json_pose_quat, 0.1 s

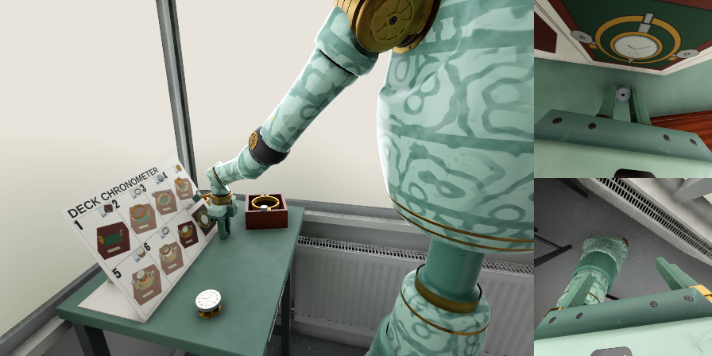R 263 -171 159, 1 0 -100, 28 -96 0, 110. L 402 487 15, -1 0 -100, 86 -52 0, 23. Base. Camera -397 492 517, 92 -18 -36, -20 -98 -2
{"right": {"position": [0.263, -0.171, 0.159], "rotation": [0.001, 0.990, 0.142, 0.003], "gripper": 0.110}, "left": {"position": [0.402, 0.487, 0.015], "rotation": [0.000, -0.871, -0.491, 0.003], "gripper": 0.023}, "base": [0.000, 0.000, 0.000]}

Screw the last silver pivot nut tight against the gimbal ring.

{"left": {"position": [0.399, 0.487, 0.027], "rotation": [0.000, -0.875, -0.484, 0.003], "gripper": 0.013}}
